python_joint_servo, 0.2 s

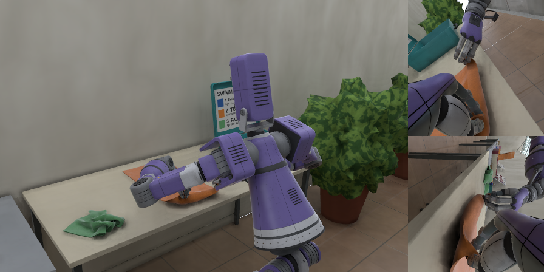R joints 39 62 -57 132 -13 -26 -5, 424 -108 59, 85 0 -53, 5 100 8, 0, tips 18 44 122, 23 57 126, 3 56 125, -12 51 121. L joints 77 53 -66 110 88 -60 -39, 429 109 60, 0 0 -100, -8 100 0, 0, tips 16 -44 122, 21 -60 125, 4 -59 125, -13 -54 122. Torso joints 426. Base. Camera -824 1018 922, 73 -60 -33, -63 -78 3
right.servo_j([0.687, 1.083, -0.998, 2.308, -0.229, -0.460, -0.084])
right.gripper.move(0.000)
right.move_thumb(0.018, 0.044, 0.122)
right.move_index(0.023, 0.057, 0.126)
right.move_middle(0.003, 0.056, 0.125)
right.move_ring(-0.012, 0.051, 0.121)
left.servo_j([1.352, 0.922, -1.149, 1.920, 1.538, -1.043, -0.682])
left.gripper.move(0.000)
left.move_thumb(0.016, -0.044, 0.122)
left.move_index(0.021, -0.060, 0.125)
left.move_middle(0.004, -0.059, 0.125)
left.move_ring(-0.013, -0.054, 0.122)
torso.move(0.426)
base.move(0.000, 0.000, 0.000)

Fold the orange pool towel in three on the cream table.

right.servo_j([0.580, 1.057, -0.948, 2.290, -0.360, -0.433, -0.055])
right.move_thumb(0.019, 0.069, 0.109)
right.move_index(0.020, 0.038, 0.117)
right.move_middle(0.004, 0.046, 0.120)
left.servo_j([1.322, 0.935, -1.157, 1.938, 1.517, -1.016, -0.682])
left.move_thumb(0.019, -0.067, 0.110)
left.move_index(0.020, -0.042, 0.118)
left.move_middle(0.004, -0.051, 0.121)
